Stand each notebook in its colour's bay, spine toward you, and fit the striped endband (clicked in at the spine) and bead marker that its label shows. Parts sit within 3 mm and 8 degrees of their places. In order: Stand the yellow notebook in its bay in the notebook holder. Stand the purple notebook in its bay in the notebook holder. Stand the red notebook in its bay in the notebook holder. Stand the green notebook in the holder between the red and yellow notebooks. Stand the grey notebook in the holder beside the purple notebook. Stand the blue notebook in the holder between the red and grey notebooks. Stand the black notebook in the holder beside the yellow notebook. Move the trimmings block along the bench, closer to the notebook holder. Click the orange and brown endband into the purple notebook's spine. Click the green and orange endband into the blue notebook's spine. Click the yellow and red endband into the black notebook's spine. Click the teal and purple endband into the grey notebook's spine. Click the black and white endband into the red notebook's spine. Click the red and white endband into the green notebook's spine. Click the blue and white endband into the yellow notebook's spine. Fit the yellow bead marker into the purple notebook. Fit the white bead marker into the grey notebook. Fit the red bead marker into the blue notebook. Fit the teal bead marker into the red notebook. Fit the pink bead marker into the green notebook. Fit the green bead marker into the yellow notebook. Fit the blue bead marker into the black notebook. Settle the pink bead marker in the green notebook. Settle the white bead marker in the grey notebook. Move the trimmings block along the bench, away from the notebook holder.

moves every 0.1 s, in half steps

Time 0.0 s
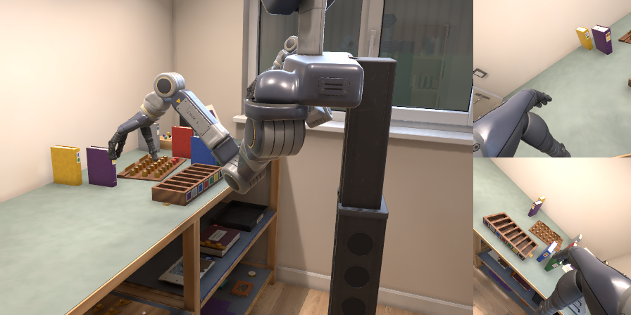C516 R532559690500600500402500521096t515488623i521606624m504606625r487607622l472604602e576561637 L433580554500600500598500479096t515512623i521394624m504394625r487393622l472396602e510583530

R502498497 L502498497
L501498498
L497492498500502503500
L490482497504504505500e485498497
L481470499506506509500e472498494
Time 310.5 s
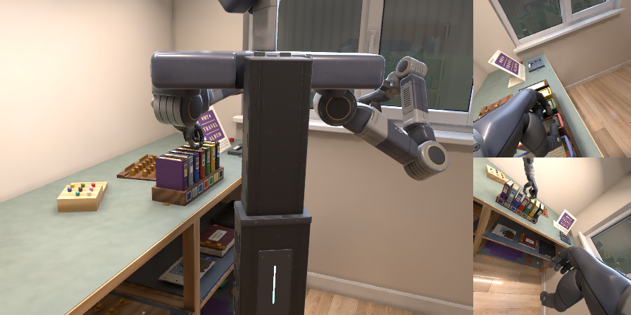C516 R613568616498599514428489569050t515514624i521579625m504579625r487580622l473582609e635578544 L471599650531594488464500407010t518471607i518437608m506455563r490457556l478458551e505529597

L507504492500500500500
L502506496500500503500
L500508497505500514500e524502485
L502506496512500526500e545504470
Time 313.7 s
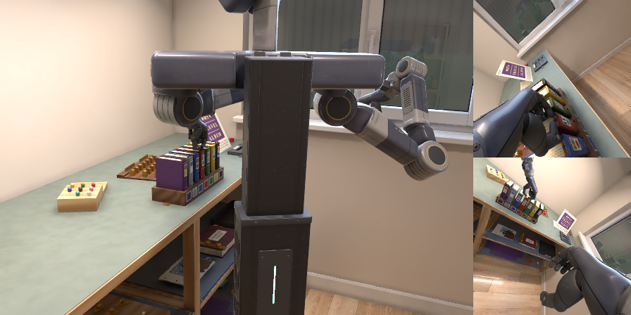C516 R613568616498599514428489569050t515514624i521579625m504579625r487580622l473582609e635578544 L471600649500600500463500407001t517466607i519444608m506457574r490460566l478461560e520532586

Lt500497499i500506499
Lt500497499i501504499
Lt500497499
Lt500497500
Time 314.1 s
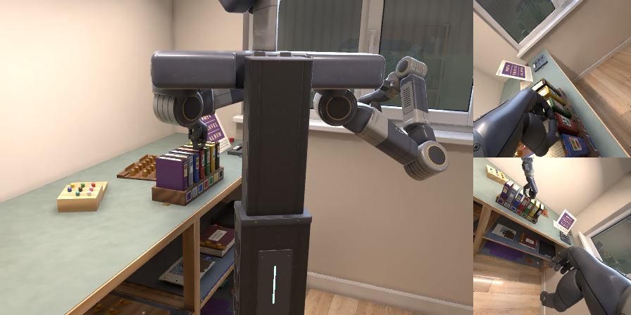C516 R613568616498599514428489569050t515514624i521579625m504579625r487580622l473582609e635578544 L471600649500600500462500407000t518463606i520449608m506457574r490460566l478461560e520532586

Lt500497500
Lt500496500
L499500498t500496500
L499506498t500500499
L499512498t500498499i500503499m500500499r500499498l501499498
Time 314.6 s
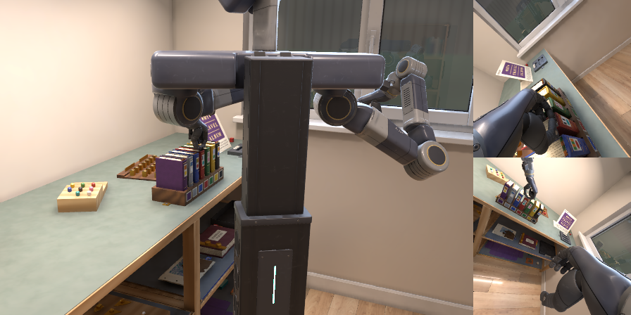C516 R613568616498599514428489569050t515514624i521579625m504579625r487580622l473582609e635578544 L471601650501600500463500407000t517460607i520448608m506457574r490460566l478461560e520532586

L498516497t501496497i501506497m500500497
L496520495t502489494i502511494r500500497l501500497
Lt503483490i503515490m500500497r500500497l500500497
Lm500500497r500500497
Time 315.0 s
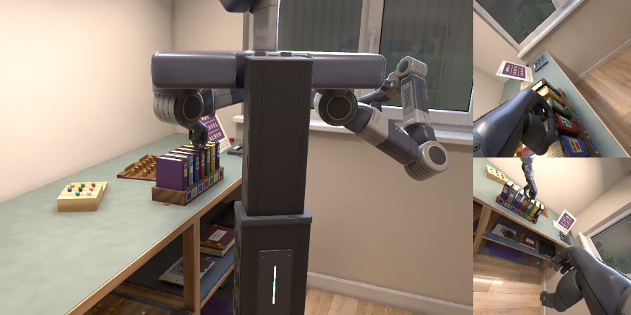C516 R613568616498599514428489569050t515514624i521579625m504579625r487580622l473582609e635578544 L472602650501600501463502407000t517460605i520450606m506457571r490460563l479461557e519533586

Lm500500497r500500497l501500498
Lm500500497r500500497l501499498
L496514495497500502500l500500498
L495494494497492502500t502491495i502508495m500501500r500499500l500499500
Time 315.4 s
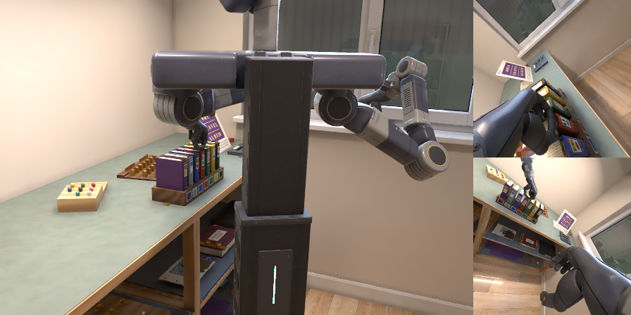C516 R613568616498599514428489569050t515514624i521579625m504579625r487580622l473582609e635578544 L472602650501600501463501407000t517459605i520450606m506457567r490460559l479460554e519533586

L492472493497484502500t501503501i499494500m500500502r500500502l500501503
L482452496498474504500t500510499i498484501r500500506e515472479
L469450491496468505500t500512501i498484501m500500502e511470482
L453468487496464505500t499511502m500500502r500500504l500500502e502484493
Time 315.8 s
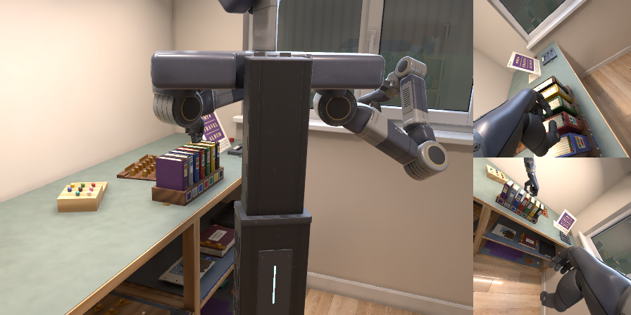C516 R613568616498599514428489568050t515514624i521579625m504579625r487580622l473582609e635578544 L468594649498600498480498402005t518467605i518437607m506457569r490460564l479461557e522528583

L439492488498462504500t499507501m500500505l500500502
L429510488498464504500t500503500
L422522485496464505500l500500502
L424524484496464505500e484522522
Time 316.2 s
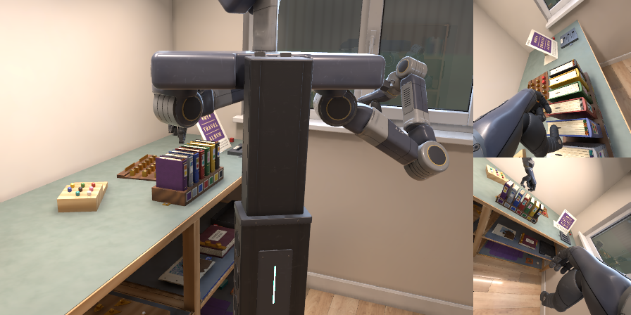C516 R613568616498599514428489569050t515514624i521579625m504579625r487580622l473582609e635578544 L453595646496600495508495400013t517473606i517433607m506457574r490460566l479461559e520531586

L424524484496464505500e478514524
L424524484498464504500
L424524484498464504500
L424524484496464505500
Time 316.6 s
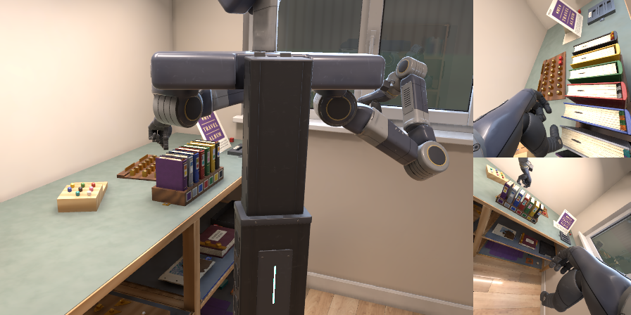C516 R613568616498599514428489569050t515514624i521579625m504579625r487580622l473582609e635578544 L437600643495599491535494407013t517473606i517433607m506457574r490460566l478461560e514535591

L422524485496464505500e467524526
L422524485498464504500e466522528
L421524483499464506500e464522526
L421526483498464507500
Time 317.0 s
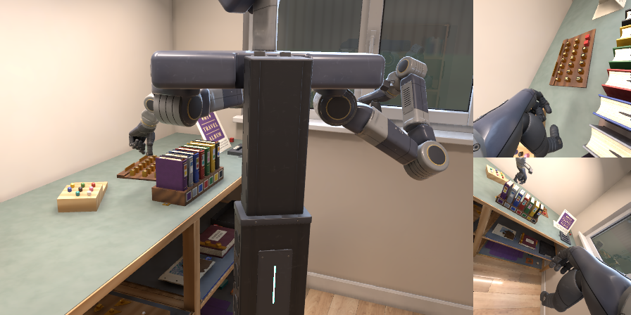C516 R613568616498599514428489569050t515514624i521579625m504579625r487580622l473582609e635578544 L420606640495599488560493420013t517473606i517433607m506457574r490460566l478461560e507540597

L421526483496464505500
L421522486498464504500
L421524486498464504500e451530521
L422524485496462505500e447530519
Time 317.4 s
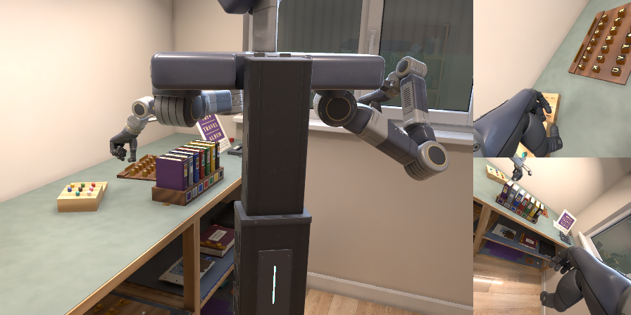C516 R613568616498599514428489569050t515514624i521579625m504579625r487580622l473582609e635578544 L403611637496599484579493439013t517473606i517433607m506457574r490460566l478461560e496547602

L423524482496462505500e445534516
L424524484498464504500e441538514
L424524484498464504500e438536510
L424524484498464504500e431536508
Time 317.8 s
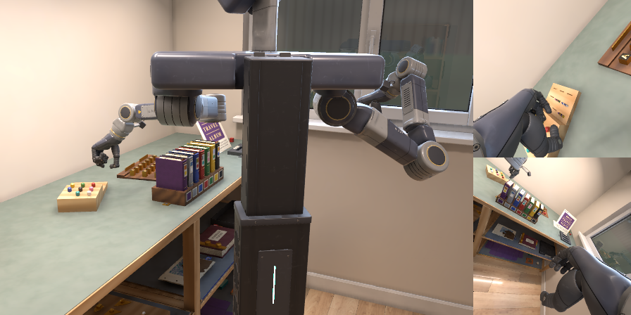C516 R613568616498599514428489569050t515514624i521579625m504579625r487580622l473582609e635578544 L386617634498598480593494464013t517473606i517433607m506457574r490460566l478461560e483555606

L422524485499464506500e428536503
L422526485499464506500e418534500
L422524485496464505500e410530496
L425526485498464504500e409524490
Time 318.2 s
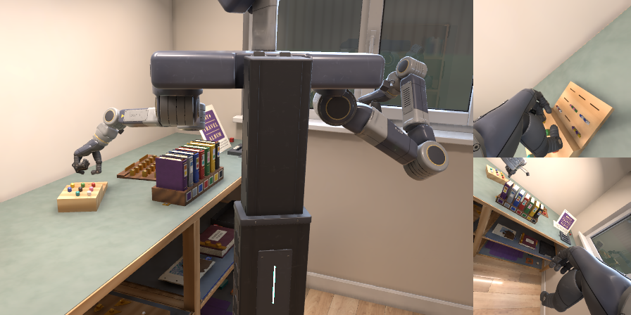C516 R613568616498599514428489569050t515514624i521579625m504579625r487580622l473582609e635578544 L369622631501597477600497491013t517473606i517433607m506457574r490460566l478461560e465562606

L433532487498466504500e409520484
L459538491498474504500e433522482
L486542495500482503500e462520486
L500526500
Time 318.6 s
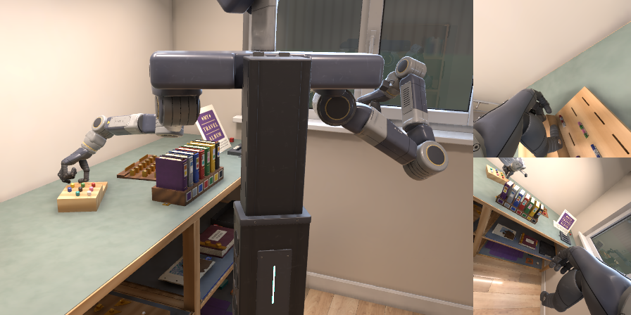C516 R612568616498599514428489569050t515514624i521579625m504579625r487580622l473582609e635578544 L360631629503597475599500511013t517473606i517433607m506457574r490460566l478461560e451566602

hold
hold
hold
hold
hold
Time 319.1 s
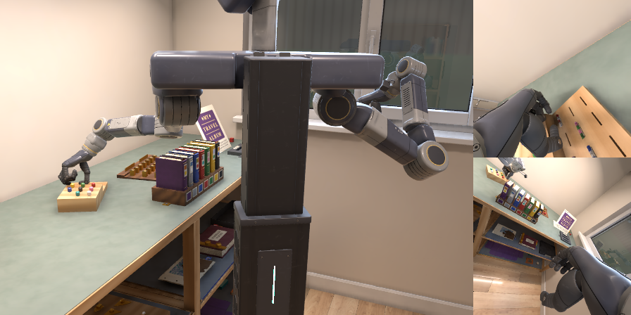C516 R613568616498599514428489569050t515514624i521579625m504579625r487580622l473582609e635578544 L360632629503597476599500512013t517473606i517433607m506457574r490460566l478461560e450567602

hold
L502498499
hold
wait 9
L500508497
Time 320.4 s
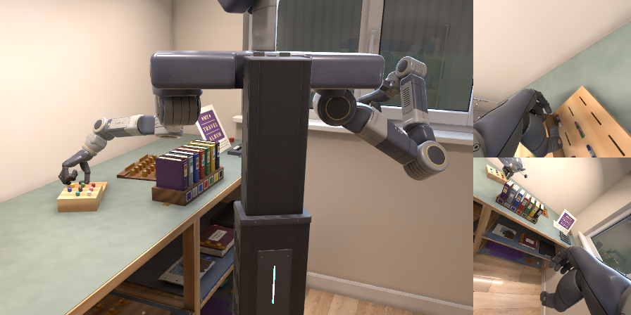C516 R613568616498599514428489569050t515514624i521579625m504579625r487580622l473582609e635578544 L360632629503597476599500512013t517473606i517433607m506457574r490460566l478461560e450567602

L500516497
L500518497
L499514498
L499508498
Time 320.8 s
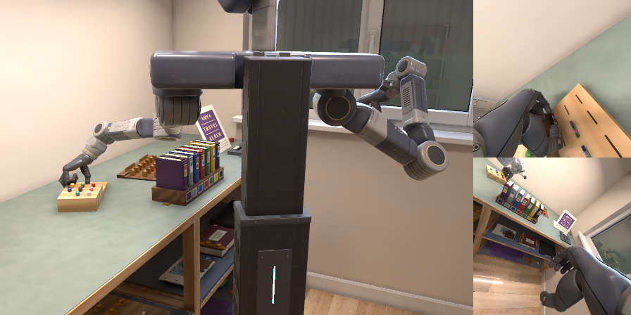C516 R613568616498599514428489569050t515514624i521579625m504579625r487580622l473582609e635578544 L360635629503597476599500512013t517473606i517433607m506457574r490460566l478461560e449568601

L500504497
L499502496
hold
hold
Lt500496500i500504500
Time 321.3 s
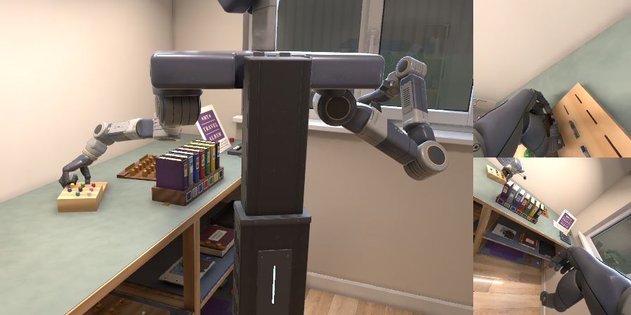C516 R613568616498599514428489569050t515514624i521579625m504579625r487580622l473582609e635578544 L360636629503597476599500512013t517473606i517433607m506457574r490460566l478461560e449569601

hold
Lt500496500i500505500
Lt500501500i500501500
Lt500499499i500502499m500500499r500500499l501500499
Lt501496498i501504498m500500497r500500497l501500497
Lt501494498i501505498
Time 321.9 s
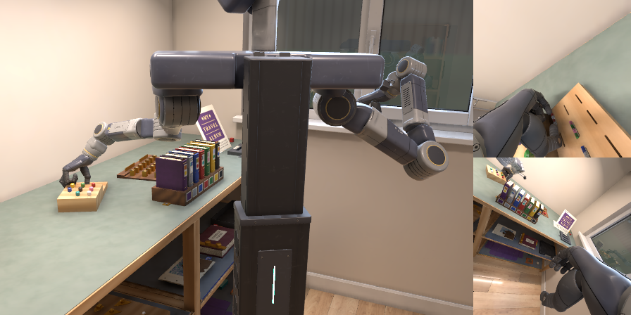C516 R613568616498599514428489569050t515514624i521579625m504579625r487580622l473582609e635578544 L360636629503597476599500512009t517471606i518436607m506457573r490460565l479461559e449569601

Lt501496499m500500497r500500497l501500497
Lt500495498i501505498m500500497r500500497l500500497
Li501506498m500500497
Lt500496499i501505499m500500497r500500497l500500498
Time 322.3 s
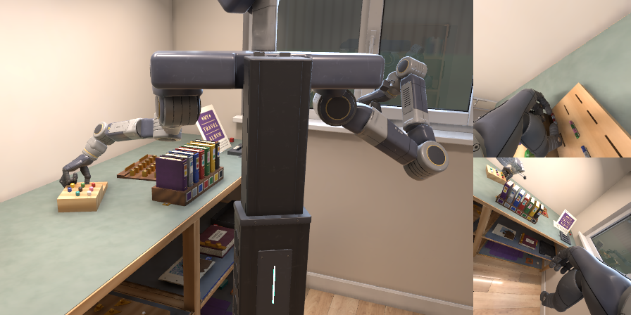C516 R613568616498599514428489569050t515514624i521579625m504579625r487580622l473582609e635578544 L360636629503597476599500512009t518470606i518436608m506457569r491460561l479461555e449569601

Lt500498499i500503499m500500497l500499498
L499500498t500497499i500504498r499499498
L499498498m500499498
L500494497t501496499i501505498m500499498r500499499l500499499
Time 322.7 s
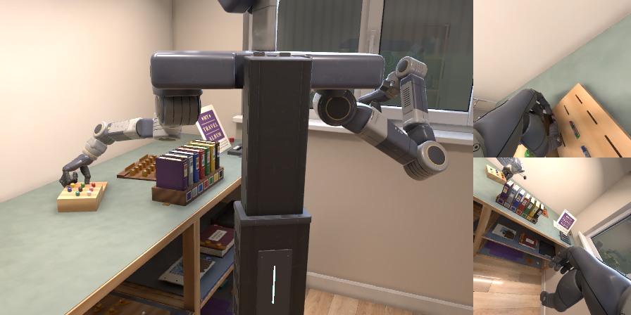C516 R613568616498599514428489569050t515514624i521579625m504579625r487580622l473582609e635578544 L360636629503597476599500512009t517470606i518436608m507456566r490459559l479460553e449569601

L500490497t501497499i501504498r500499499
L500488497t500498499i500503499
L502484499m500500501r500499500l500500501
L503468500502508499500r500500501
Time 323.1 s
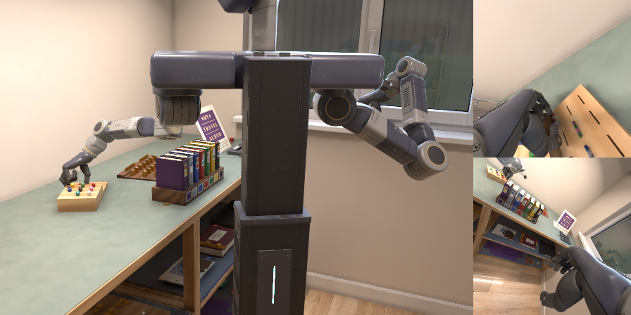C516 R613568616498599514428489569050t515514624i521579625m504579625r487580622l473582609e635578544 L360633629503597476599500512009t518470606i518436608m506456565r490458558l478459553e450568602

L511452502503518498500m500500502
L536452508504526495500e559470519
L562462514505532494500e580466518
L576468516505536494500t501497498i501504498
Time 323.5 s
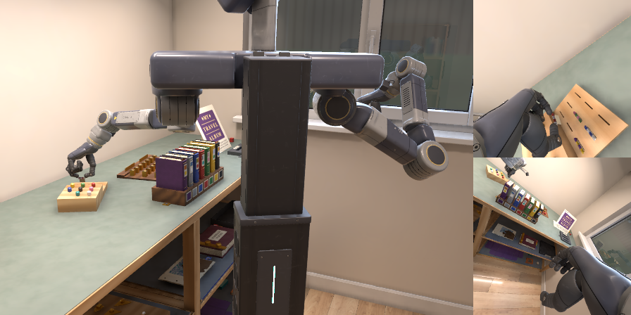C516 R612568616498599514428489569050t515514624i521579625m504579625r487580622l473582609e635578544 L368624631502598479600496494009t517470606i518436608m506456567r490459559l478459554e463562606

L579470517502536493500m500500499r500499499l501500499
L576470519502536493500t500496498m500500498
L573470518505536494500m500500497r500499498l500499498e567456500
L575472517504536492500
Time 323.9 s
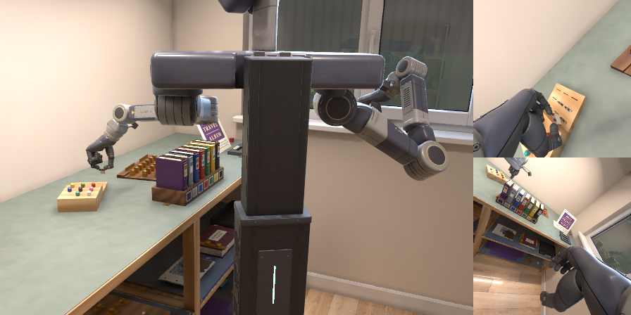C516 R613568616498599514428489569050t515514624i521579625m504579625r487580622l473582609e635578544 L385617636501598482594493466009t518470606i518436608m506456565r490458558l479459552e480554606

L575470517504536492500
L575470517504536492500
L573470519504536492500e545456490
L573470519504536492500e545450487
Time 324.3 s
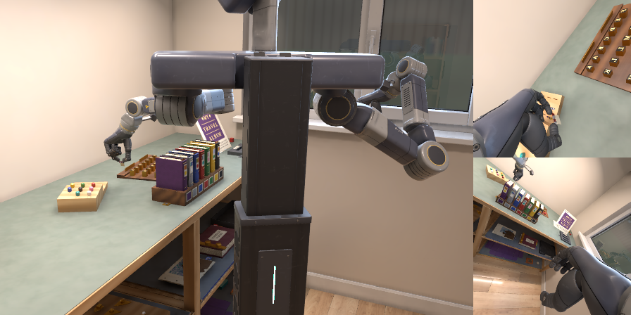C516 R613568616498599514428489569050t515514624i521579625m504579625r487580622l473582609e635578544 L401611640501599485581490442009t517470606i518436608m507456564r490458557l478458552e492545604

L576470519505536494500
L576470519504536492500
L576470519506536491500
L576470519506536491500e533462481
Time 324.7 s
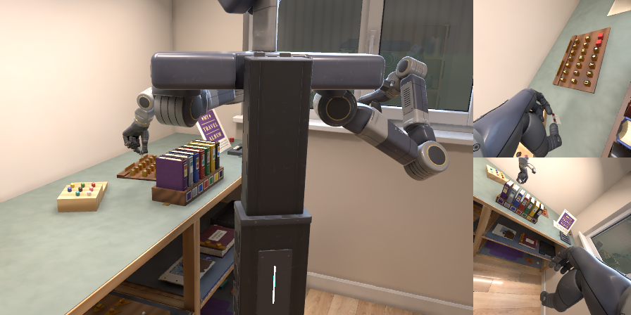C516 R613568616498599514428489569050t515514624i521579625m504579625r487580622l473582609e635578544 L419604645503599488561489422009t517470606i518436608m507456564r490458557l478458552e501537600

L576470519504536492500e532460479
L574470520505536494500e527468480
L573470519505536494500e523472481
L573470519504536492500e517468483
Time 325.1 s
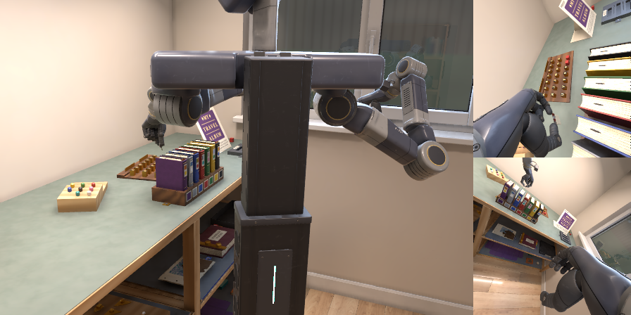C516 R613568616498599514428489569050t515514624i521579625m504579625r487580622l473582609e635578544 L436598650504599491537490408009t517470606i518436608m507456564r490458557l478458552e507529596

L573470519504534492500
L573470519506534491500
L573470519506536491500
L571470520505536494500e518500487
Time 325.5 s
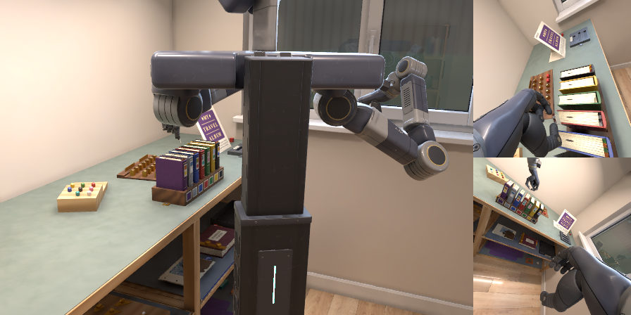C516 R613568616498599514428489569050t515514624i521579625m504579625r487580622l473582609e635578544 L452591655508599493511492401009t517470606i518436608m507456564r490458557l478458552e511524592

L571470520505536494500e515504489
L570478518504536492500e510504493
L565490517506536491500e507522500
L551516512507534492500
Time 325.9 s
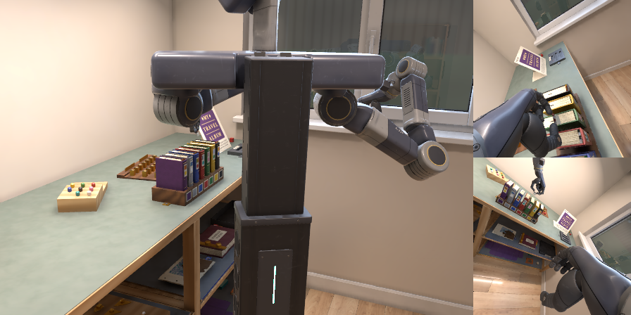C516 R613568616498599514428489569050t515514624i521579625m504579625r487580622l473582609e635578544 L468587659511599494483496402009t517470606i518436608m507456564r490458557l478458552e514526590

L536538508505532494500i501505498r499499499
L518546504502524493500t501495498m500499499
L504542499502516496500
L500526497
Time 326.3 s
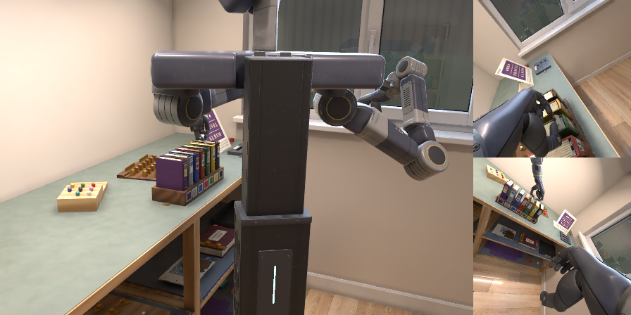C516 R613568616498599514428489569050t515514624i521579625m504579625r487580622l473582609e635578544 L474596661513599494464499407010t518470606i518436608m506455563r490457556l478458551e512532593

L498506497502502499500
L498498497
hold
hold
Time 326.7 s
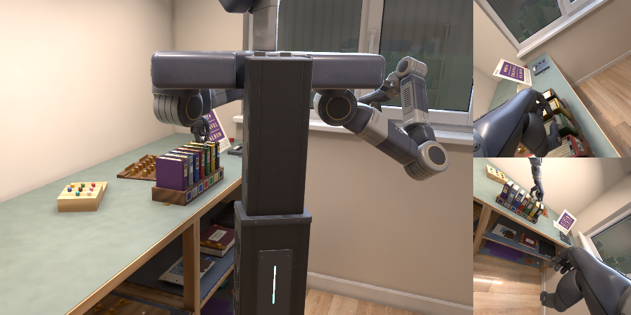C516 R613568616498599514428489569050t515514624i521579625m504579625r487580622l473582609e635578544 L474597661514599495463500407010t518470606i518436608m506455563r490457556l478458551e512532593

hold
L496500498
hold
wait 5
L496508498499496498500
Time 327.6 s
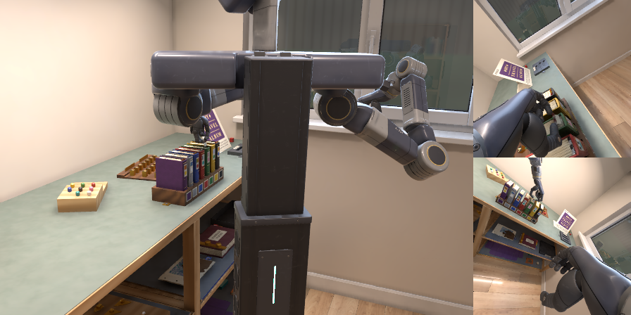C516 R613568616498599514428489569050t515514624i521579625m504579625r487580622l473582609e635578544 L474597661514599495463500407010t518470606i518436608m506455563r490457556l478458551e511532593

L498516497499494498500
L504512495
L510504493
L506504495
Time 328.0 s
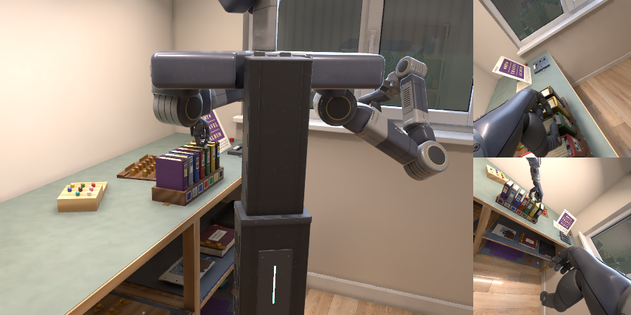C516 R613568616498599514428489569050t515514624i521579625m504579625r487580622l473582609e635578544 L474599660514599494466500406010t518470606i518436608m506455563r489457556l478458551e512534593

L503506498501500502500e503500498
L502508496507500512500e521502482
L504506495510500525500
L504502495510500527500
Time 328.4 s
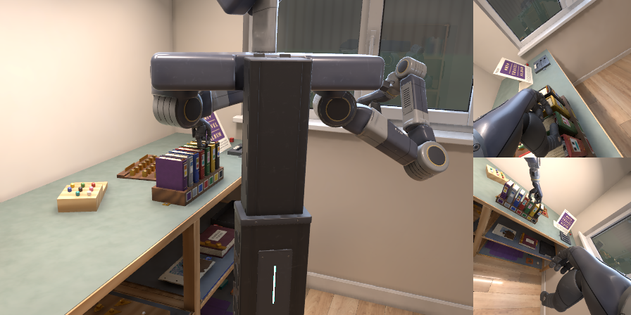C516 R612568616498599514428489569050t515514624i521579625m504579625r487580622l473582609e636578544 L475601660505600498466500406009t518470606i518436608m506455563r489457556l478458551e517535589

L502502496508500521500t500496498
Lt500499500i500502500
Lt500501500i500499500
L496502498500500500500t500503501i500498500
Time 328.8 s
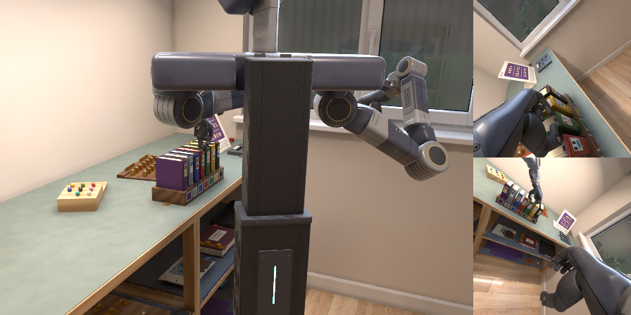C516 R613568616498599514428489569050t515514624i521579625m504579625r487580622l473582609e636578544 L475601660496600502466501406010t518470606i518436608m506455563r489457556l478458551e521537585

Lt500504501i500496500
Lt500503500
L500498497m500501504r500501502l500501501
Lm500501506r500502506l501503503
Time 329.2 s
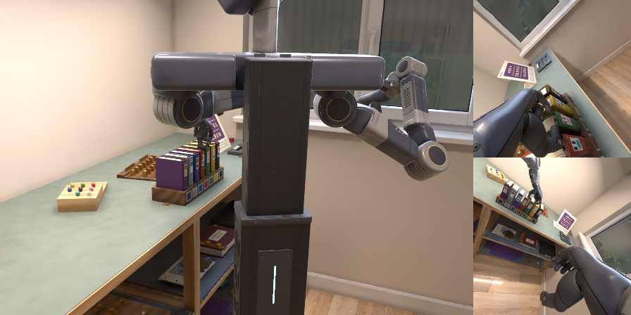C516 R613568616498599514428489569050t515514624i521579625m504579625r487580622l473582609e636578544 L475602660496600502466500406015t518474607i518433608m506455564r490457557l478458552e521537585

Lr500501504l500501503
Li499500500m500500506r500502506l501501506
Lm500501505r500501505
Lm500501505r500502503l501501504
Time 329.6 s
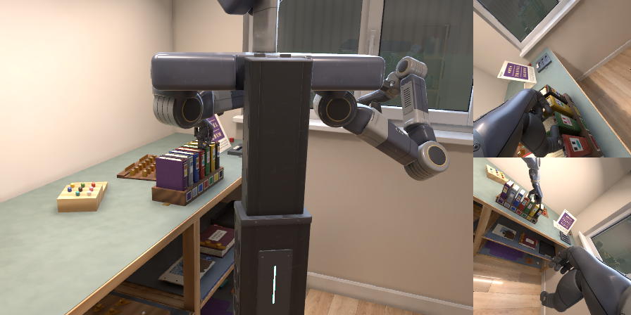C516 R613568616498599514428489569050t515514624i521579625m504579625r487580622l473582609e636578544 L475602660496600502466500406015t518474606i517432608m506456571r490460564l478461557e521537585

L498498497r500500502
hold
Ll500500501
L499498498500502497500
L499494498497506492500
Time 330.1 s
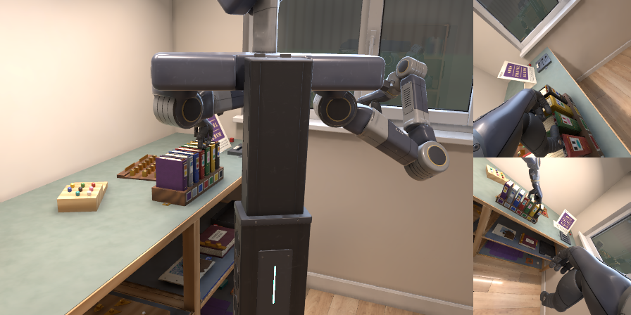C516 R613568616498599514428489569050t515514624i521579625m504579625r487580622l473582609e636578544 L475601660496600502466501406014t518474606i517432608m506457574r490460566l478461560e521537586

L499492498496506491500t500495500i501505500
hold
Li501505500
Lt500498500i500505500
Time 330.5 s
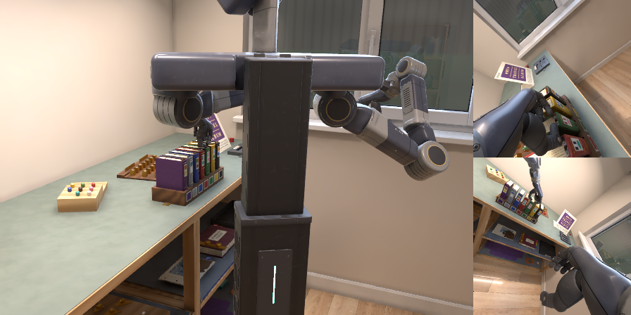C516 R613568616498599514428489569050t515514624i521579625m504579625r487580622l473582609e636578544 L475601660500600500463500407008t518470607i518437608m506457574r490460566l478461560e518536588

Li500505500
Lt500498500i501505500
Lt500497500i501505500
Lt500496500i501505500
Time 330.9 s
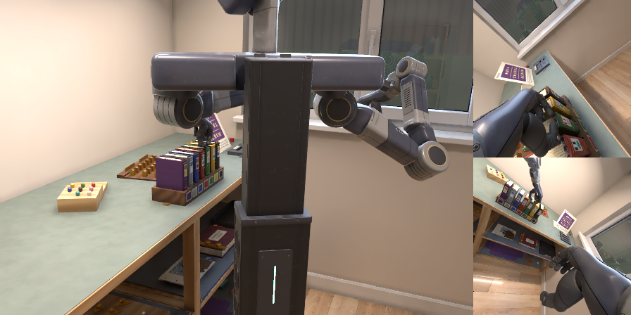C516 R613568616498599514428489569050t515514624i521579625m504579625r487580622l473582609e636578544 L476600660500600500463500407002t518467607i519443608m507457574r490460566l478461560e519536588

Lt500496500i500505500
Lt500497500i500505500
Lt500497500
Lt500497499i500502499
